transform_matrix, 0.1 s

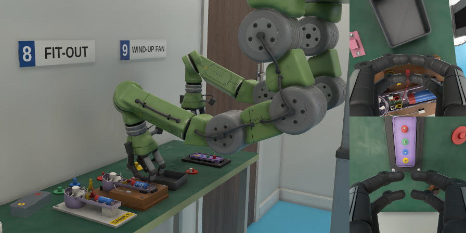R 501 -233 902, 0 0 -100, 0 100 0, 9, tips 18 -12 130, 18 13 130, -18 12 130, -18 -12 131. L 442 129 842, -11 -26 -96, -96 27 4, 0, tips 18 8 130, 18 -6 130, -18 -8 130, -18 9 131. Base. Camera -231 1123 1255, 50 -84 -19, -86 -51 2
right matrix: -1.000 -0.002 -0.001 0.501 -0.002 1.000 -0.003 -0.233 0.001 -0.003 -1.000 0.902; gripper: 0.009; thumb: 0.018 -0.012 0.130; index: 0.018 0.013 0.130; middle: -0.018 0.012 0.130; ring: -0.018 -0.012 0.131
left matrix: -0.246 -0.963 -0.108 0.442 -0.929 0.266 -0.258 0.129 0.277 0.037 -0.960 0.842; gripper: 0.000; thumb: 0.018 0.008 0.130; index: 0.018 -0.006 0.130; middle: -0.018 -0.008 0.130; ring: -0.018 0.009 0.131
base: 0.000 0.000 0.000

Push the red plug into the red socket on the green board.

right matrix: -1.000 -0.003 -0.001 0.501 -0.003 1.000 -0.003 -0.233 0.001 -0.003 -1.000 0.902; thumb: 0.018 -0.012 0.131; ring: -0.018 -0.012 0.130
left matrix: -0.098 -0.995 -0.031 0.444 -0.957 0.103 -0.272 0.128 0.274 0.003 -0.962 0.839; thumb: 0.018 0.007 0.130; index: 0.018 -0.004 0.129; middle: -0.018 -0.005 0.128; ring: -0.018 0.006 0.129
